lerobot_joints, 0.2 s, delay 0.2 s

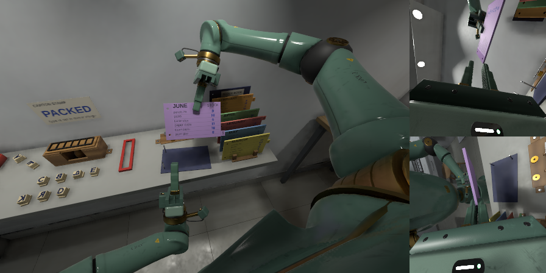R joints 105 50 -95 78 -84 116 -71, 480 -242 236, -34 54 -77, 78 -29 -55, 4. L joints 49 2 -110 77 49 108 -6, 394 -110 123, 62 -38 69, 65 -25 -72, 20. Torso joints 336. Base. Head -33 46. Camera 134 -45 513, 58 -38 -72, -55 -83 0
{"right_j1.pos": 104.7, "right_j2.pos": 50.3, "right_j3.pos": -94.8, "right_j4.pos": 78.4, "right_j5.pos": -84.4, "right_j6.pos": 116.1, "right_j7.pos": -70.8, "right_grip.pos": 4, "left_j1.pos": 49.5, "left_j2.pos": 2.0, "left_j3.pos": -110.1, "left_j4.pos": 77.3, "left_j5.pos": 49.0, "left_j6.pos": 108.0, "left_j7.pos": -6.1, "left_grip.pos": 18, "t1.pos": 335.6, "forward.pos": 0.0, "left.pos": 0.0, "turn_left.pos": 0.0, "pan.pos": -33.5, "tilt.pos": 45.8}

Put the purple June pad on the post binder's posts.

{"right_j1.pos": 97.5, "right_j2.pos": 46.5, "right_j3.pos": -92.8, "right_j4.pos": 76.6, "right_j5.pos": -76.7, "right_j6.pos": 115.0, "right_j7.pos": -67.0, "right_grip.pos": 0, "left_j1.pos": 49.5, "left_j2.pos": 2.0, "left_j3.pos": -110.1, "left_j4.pos": 77.3, "left_j5.pos": 49.0, "left_j6.pos": 108.0, "left_j7.pos": -6.1, "left_grip.pos": 18, "t1.pos": 335.7, "forward.pos": 0.0, "left.pos": 0.1, "turn_left.pos": 0.0, "pan.pos": -33.4, "tilt.pos": 45.8}
